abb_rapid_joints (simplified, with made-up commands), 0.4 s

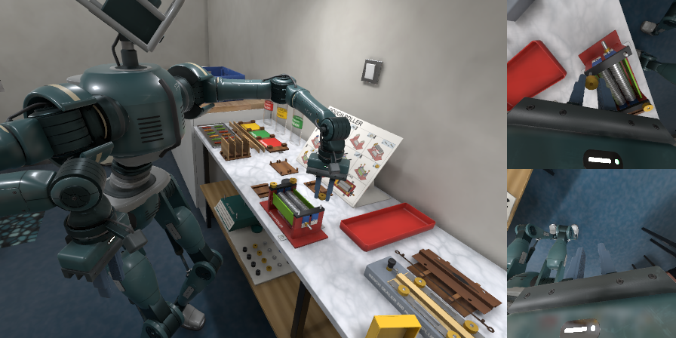R joints 103 96 -102 139 -90 91 28, 270 -346 174, 0 1 -100, 26 -96 -1, 25. L joints 94 29 -101 76 -84 82 140, 549 159 151, 0 -1 -100, -100 -6 0, 22. Torso joints 406. Base. Camera 623 -551 597, -34 81 -48, 91 41 4
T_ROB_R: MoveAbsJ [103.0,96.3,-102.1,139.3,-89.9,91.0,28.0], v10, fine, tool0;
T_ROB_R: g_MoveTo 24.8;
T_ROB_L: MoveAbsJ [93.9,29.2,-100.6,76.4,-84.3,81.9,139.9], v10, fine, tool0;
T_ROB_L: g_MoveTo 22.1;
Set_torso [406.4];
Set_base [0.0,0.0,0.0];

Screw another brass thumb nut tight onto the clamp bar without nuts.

T_ROB_L: MoveAbsJ [92.1,29.3,-101.5,76.3,-86.0,79.9,138.9], v60, fine, tool0;
T_ROB_L: g_MoveTo 0.0;
Set_base [0.0,-0.1,0.0];
